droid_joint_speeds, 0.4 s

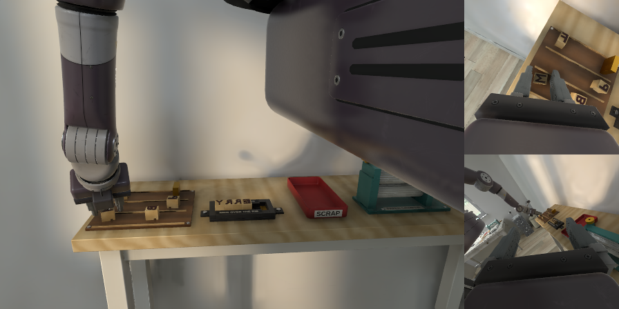R joints 56 23 84 76 -119 -85 -163, 289 -180 1045, 45 89 -7, 83 -45 -33, 94. L joints 40 53 64 49 140 27 16, 472 452 837, 63 14 -77, 24 -97 1, 38. Torso joints 843. Base. Camera -119 276 1119, 95 -14 -29, -15 -99 -1

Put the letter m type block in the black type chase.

[0.00, 0.00, 0.00, 0.00, 0.00, 0.00, 0.00, 0.00, 0.00, 0.00, 0.00, 0.00, 0.00, 0.00, 0.00, 1.00, 0.000, 0.000, 0.000, 0.000]
